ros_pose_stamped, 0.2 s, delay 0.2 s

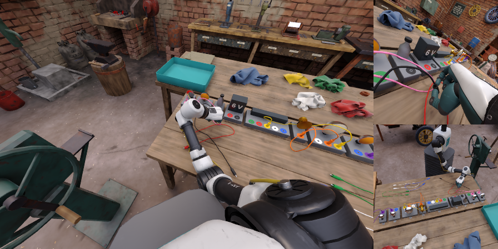R 465 -384 862, 7 -33 -94, -18 -93 32, 3, tips 18 34 106, 18 58 108, 6 45 63, -10 42 56, -22 42 51. Base. Camera 100 -34 1390, 57 -27 -78, -39 -92 3
pose: {position: {x: 0.4647, y: -0.3837, z: 0.8622}, orientation: {x: 0.981, y: -0.086, z: 0.050, w: 0.165}}
gripper: {position: 0.0029}
thumb: {thumb_x: 0.0175, thumb_y: 0.0336, thumb_z: 0.1062}
index: {index_x: 0.0183, index_y: 0.0583, index_z: 0.1078}
middle: {middle_x: 0.0064, middle_y: 0.0446, middle_z: 0.0633}
ring: {ring_x: -0.0105, ring_y: 0.0425, ring_z: 0.0561}
little: {little_x: -0.0221, little_y: 0.0422, little_z: 0.0509}
base: {forward: 0.0000, left: 0.0000, turn_left: 0.000}

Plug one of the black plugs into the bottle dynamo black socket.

pose: {position: {x: 0.4980, y: -0.4129, z: 0.8745}, orientation: {x: 0.920, y: -0.250, z: 0.247, w: 0.173}}
gripper: {position: 0.0000}
thumb: {thumb_x: 0.0177, thumb_y: 0.0385, thumb_z: 0.1032}
index: {index_x: 0.0193, index_y: 0.0531, index_z: 0.1049}
middle: {middle_x: 0.0064, middle_y: 0.0446, middle_z: 0.0632}
ring: {ring_x: -0.0106, ring_y: 0.0427, ring_z: 0.0559}
little: {little_x: -0.0218, little_y: 0.0421, little_z: 0.0508}
base: {forward: -0.0002, left: 0.0002, turn_left: 0.000}
